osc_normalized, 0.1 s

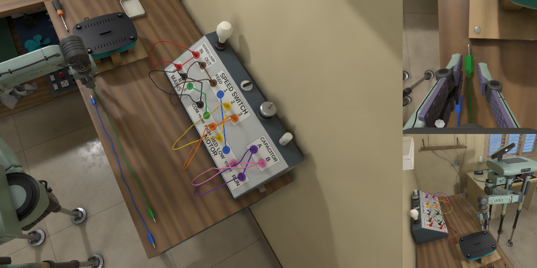R 510 418 52, 0 24 -97, 100 2 0, 21. Base. Camera 531 -303 1008, 26 31 -91, 88 -46 10

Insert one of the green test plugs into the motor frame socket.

[-0.004, -0.004, -0.038, 0.000, 0.000, 0.000, 0.65, 0.000, 0.000, 0.000]
